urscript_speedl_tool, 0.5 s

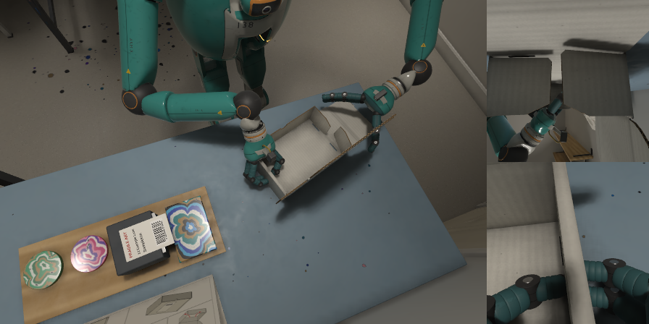R 104 725 212, 31 77 -57, -86 -3 -51, 5, tips 0 -9 128, 12 13 131, -12 15 131. L 324 672 365, -76 43 -49, 52 -5 -85, 126, tips 0 101 126, 12 -101 129, -12 -102 129. Base. Camera 742, 4 94 34, 100 -4 0

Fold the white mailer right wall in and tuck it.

speedl(in_tool([0.000, 0.000, 0.000, 0.00, 0.00, 0.00]), a=5) # right
rq_move(255) # right
set_thumb([0.000, 0.000, 0.000]) # right
set_index([0.000, 0.000, 0.000]) # right
set_middle([0.000, 0.000, 0.000]) # right
speedl(in_tool([-0.007, -0.001, -0.064, 0.00, 0.00, 0.00]), a=5) # left
rq_move(0) # left
set_thumb([0.000, 0.000, 0.000]) # left
set_index([0.000, -0.002, -0.002]) # left
set_middle([0.000, 0.000, 0.000]) # left
set_base([0.000, 0.000, 0.000])
